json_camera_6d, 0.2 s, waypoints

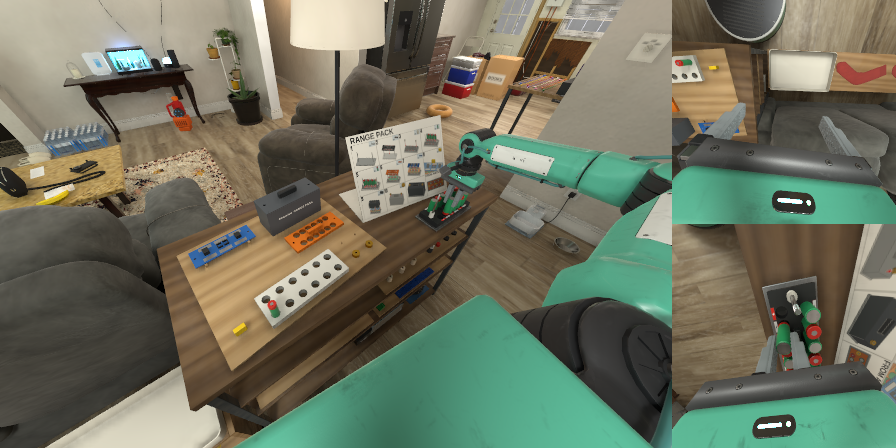R 395 -79 793, 0 71 71, -59 -57 57, 20. L -473 115 213, 0 71 71, -89 33 -33, 110. Base. Head -28 45. Camera 599, 0 -71 -71
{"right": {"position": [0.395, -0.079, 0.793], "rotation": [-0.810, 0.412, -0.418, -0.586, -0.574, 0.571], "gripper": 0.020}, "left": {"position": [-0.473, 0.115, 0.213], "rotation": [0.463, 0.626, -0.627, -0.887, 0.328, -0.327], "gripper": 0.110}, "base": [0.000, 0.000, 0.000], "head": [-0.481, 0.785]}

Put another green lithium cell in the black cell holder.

{"right": {"position": [0.394, -0.078, 0.792], "rotation": [-0.810, 0.412, -0.417, -0.587, -0.574, 0.572], "gripper": 0.010}, "left": {"position": [-0.472, 0.115, 0.213], "rotation": [0.463, 0.627, -0.627, -0.887, 0.328, -0.326], "gripper": 0.110}, "base": [0.000, 0.000, 0.000], "head": [-0.479, 0.785]}
